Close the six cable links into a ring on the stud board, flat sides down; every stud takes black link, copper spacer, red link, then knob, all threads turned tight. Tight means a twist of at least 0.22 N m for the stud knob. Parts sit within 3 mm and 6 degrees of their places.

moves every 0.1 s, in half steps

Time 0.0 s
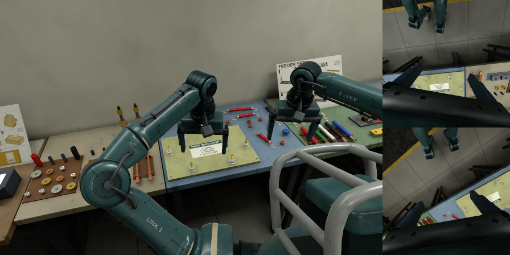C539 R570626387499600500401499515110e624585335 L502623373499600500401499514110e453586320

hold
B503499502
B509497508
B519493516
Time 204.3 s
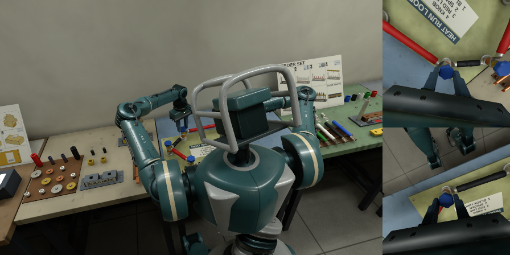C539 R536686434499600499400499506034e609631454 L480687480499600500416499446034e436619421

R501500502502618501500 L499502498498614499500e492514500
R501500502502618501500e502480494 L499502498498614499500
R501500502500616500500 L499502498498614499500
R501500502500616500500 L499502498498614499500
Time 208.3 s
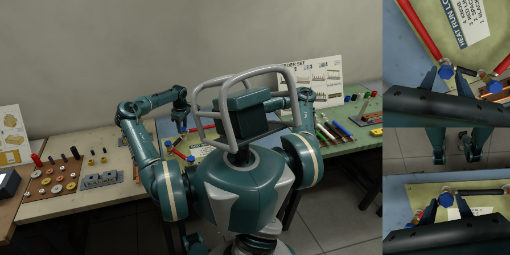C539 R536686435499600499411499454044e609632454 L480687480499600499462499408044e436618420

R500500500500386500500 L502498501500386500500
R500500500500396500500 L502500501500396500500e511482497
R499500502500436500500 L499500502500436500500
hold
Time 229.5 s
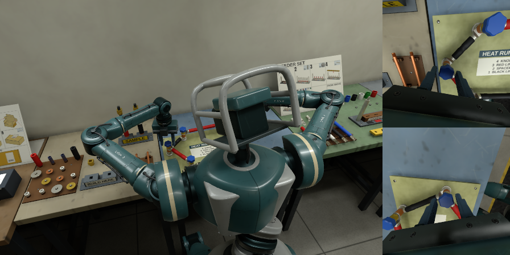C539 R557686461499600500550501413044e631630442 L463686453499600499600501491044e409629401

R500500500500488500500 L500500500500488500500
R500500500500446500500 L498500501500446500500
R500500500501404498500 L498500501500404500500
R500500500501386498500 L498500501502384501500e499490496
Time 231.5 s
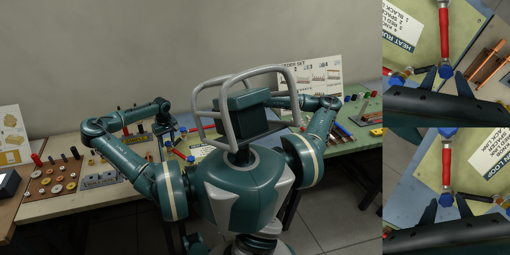C539 R557686461499600500406499533044e630637443 L462686453500600500419500442044e412619399

R500500500500380500500 L500500500500380500500
R500500500500380500500 L502498501500382500500
R500500500500382500500e500502500 L500500500500382500500e509482498
R500500500501380498500 L500502500500380500500
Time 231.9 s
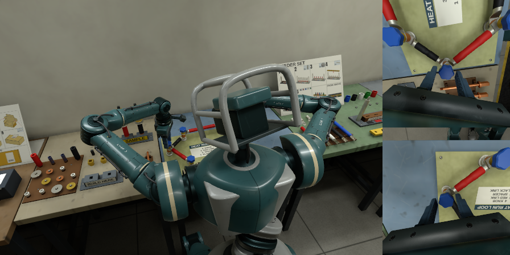C539 R557686461499600500414499449044e630638443 L462687453500600500493500400044e413615399

R502500501501392498500 L500500500500392500500
R500500500498434499500 L500500500500434500500
R500500500498476499500 L500500500500476500500
R500500500500496500500
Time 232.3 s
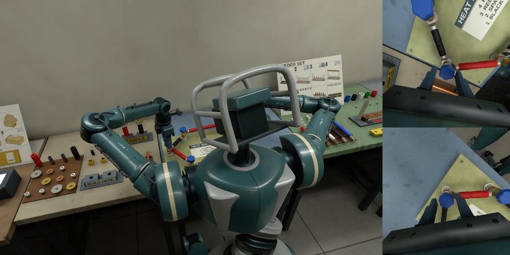C539 R557686461500600500451500413044e630639443 L462687453500600500543500410044e414614398

hold
R500500500500502500478 L500500500500502500478
hold
hold
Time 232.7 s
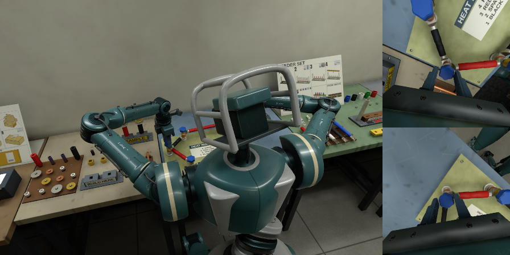C539 R557686461499600500450500413035e630639443 L462687453500600499542500409035e414614398

hold
R499500502500510500500 L499500502502510501500e502494499
R499500502500550500500 L499500502502548501500
R499500502502590501500e501490498 L499500502500588500500
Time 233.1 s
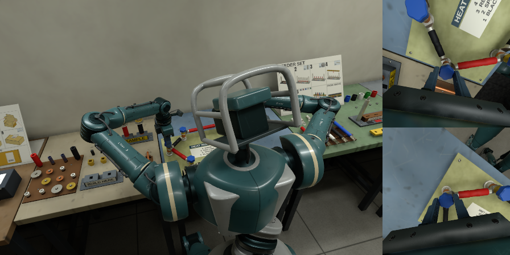C539 R557686461500600500438500421034e630639443 L462687453500600500529500404034e414614398

R499500502502608501500 L499500502500608500500
R499500502502610501500 L500500500500612500500e494514500
R499500502502610501500 L500500500500612500500
R501500502502612501500 L500500500500612500500
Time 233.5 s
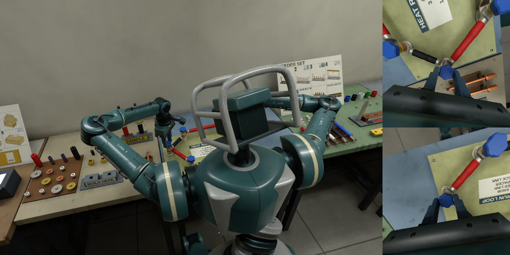C539 R557686461499600500401499489034e630637443 L462687453500600500451499413034e413617399

R501500502502612501500e501492498 L500500500500610500500e492514500
R501500502502612501500 L500500500500610500500
R501500502502612501500 L500500500500612500500e496510501
R501500502502612501500 L498500499500612500500
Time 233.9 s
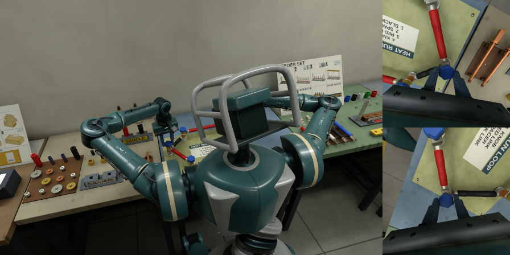C539 R557686461499600499424500565034e630636443 L463687454499600500403499476034e412620399

R501500502502612501500 L499500498500612500500
R502500501502610499500e501490498 L499500498500610500500e494512498
R502500501502612499500 L498500499500612500500
R502500501502612499500 L498500499498612499500e494510498
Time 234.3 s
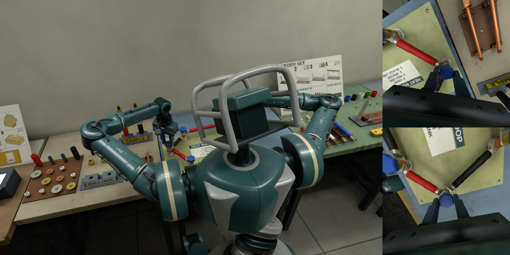C539 R557686461499600499496501600034e630635443 L463687454500600500416500554034e411623400

R502500501502610501500 L496500499500610500500
R502500501502610499500 L496500499500612500500e496508499
R502500501502612499500 L496500499500612500500
R502500501502612499500e501490498 L496500499500610500500
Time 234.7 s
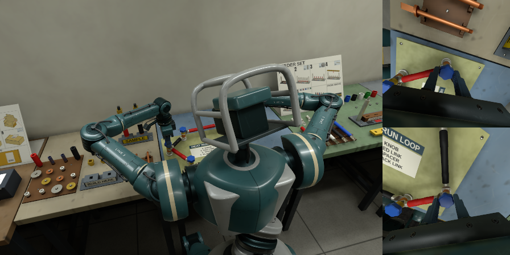C539 R557686461499600500570501572034e631634443 L463687453500600500482500598034e410625400

R502500501501612498500 L496500499499610502500
R502500501501610498500 L496500501499612502500e499508502
R500500500501610498500 L496500501500612500500
R500500500501602498500e498488499 L496500501500600500500
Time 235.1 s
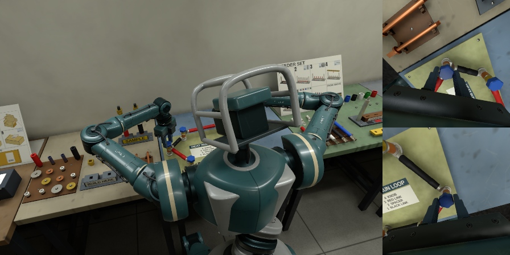C539 R557686461499600500600501499034e631633442 L463687453500600500560500580034e410628400

R500500500501562498500 L496500501499560502500
R500500500501522498500 L498500501499522502500
hold
hold
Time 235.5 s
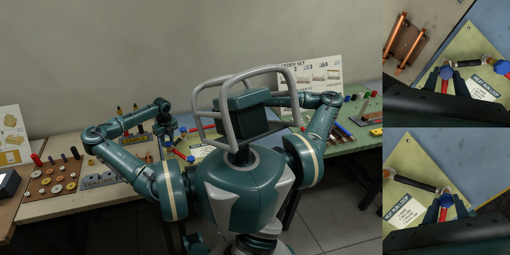C539 R557686461499600500596501471034e631632442 L463687453500600500579500561034e409629400

R500500500500500500510 L498500501500498500510
hold
hold
R500500500501498498500
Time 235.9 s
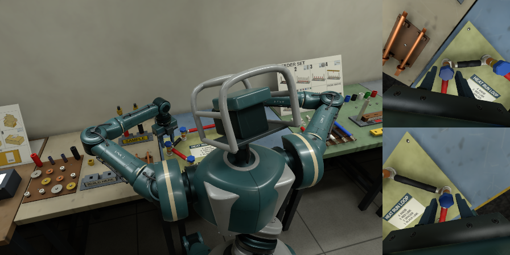C539 R557686461499600500596501471044e631632442 L462687453500600500579500561044e409629400

R500500500501488498500 L500500500499490502500
R500500500500448500500 L500500500499450502500e502486499
R500500500500408500500 L500500500500408500500
R502500501500390500500 L500500500500388500500
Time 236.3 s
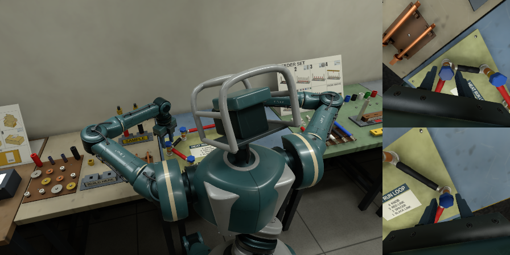C539 R557686461499600500600501506044e631632442 L462687453500600500554500584044e410627400

R500500500500386500500 L500500500500386500500
R500502500501386498500e499502502 L500500500500386500500e503484497
R500500500501386498500 L500500500500386500500
R500498500500386500500 L500500500500384500500
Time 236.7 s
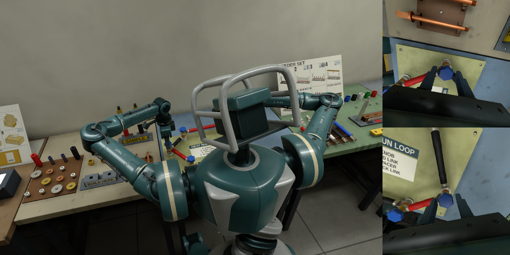C539 R557686461500600501563500578044e631634443 L462687453500600500473500596044e410625400

R500500500498386499500 L500500500500384500500
R500502500498386499500e499504502 L500500500500386500500e504486499
R498500499500386500500 L500500500500388500500
R500498500500386500500 L500500500500386500500
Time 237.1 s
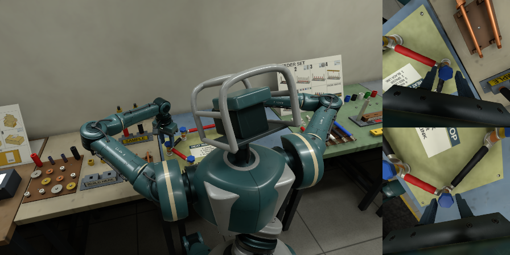C539 R557686461499600500484500599044e630635443 L462687453500600500410500545044e411623399

R500500500500386500500 L500500500500386500500e506486500
R500502500500386500500 L500500500500386500500
R500500500500386500500e500500500 L502498501500386500500
R500500500501386498500 L500500500500386500500
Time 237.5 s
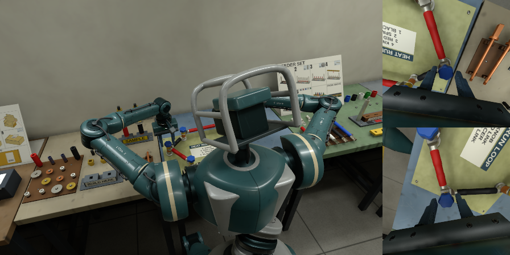C539 R557686461499600500416499554044e631637443 L462687453500600500407500464044e412620399

R500500500501384498500 L500500500500384500500e507482498
R500500500499384498500 L500500500500384500500
R500500500498386499500 L500498500500386500500
R500500500500386500500e500502500 L500500500500386500500e505484497
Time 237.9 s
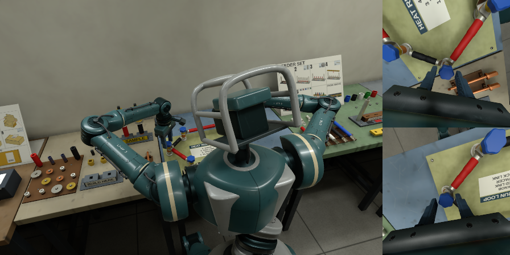C539 R557686461499600500404499474044e630638443 L462687453499600500465500406044e413617399

R502500501500396500500 L500500500500396500500
R502500501500436500500 L502500501500438500500
R500500500 L500500500500478500500
hold
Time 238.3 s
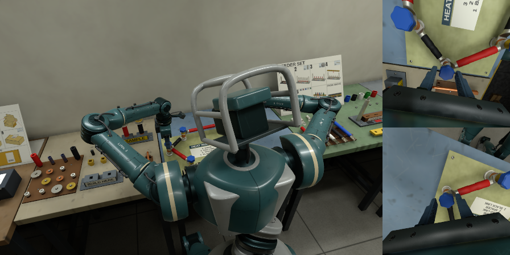C539 R557687461499600500428500431044e631638443 L462687453499600499514500401044e414615399

hold
R500500500500500500478 L500500500500500500478
hold
hold
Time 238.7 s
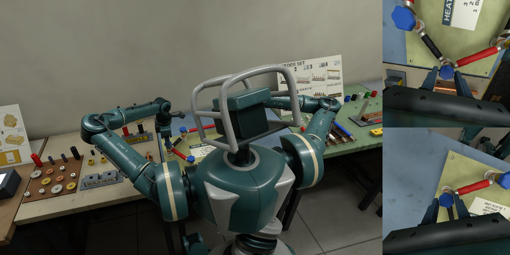C539 R557686461499600500428499431035e631638443 L462687453499600500514500401036e414615399

hold
hold
hold
R502500501500512500500 L499500502500512500500
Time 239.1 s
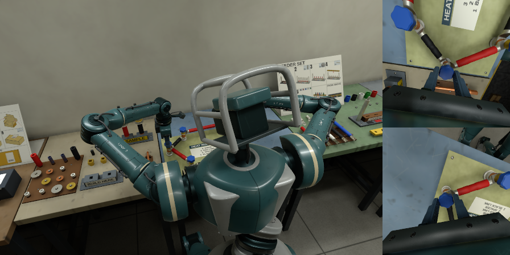C539 R557686461499600500427499432034e631638443 L462687453499600499513500401034e414615399

R502500501500554500500 L499500502500554500500e496504499
R500500500500594500500 L500500500500596500500
R500500500500614500500 L500500500500614500500e492516500
R500500500500618500500e498490499 L500500500501618498500
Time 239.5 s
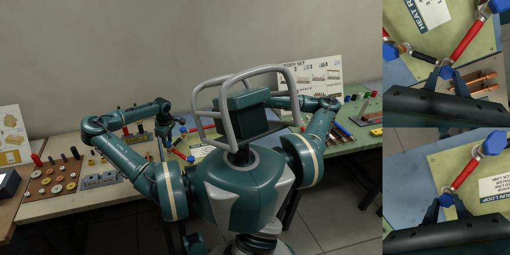C539 R557686461499600500400499492034e630638443 L462687453499600500448499415034e413617399

R502500501500618500500 L500502500501618498500
R502500501500618500500 L500502500500618500500e494514500
R502500501502618501500 L500502500500618500500
R500500500502618501500 L498502499500618500500e496512501
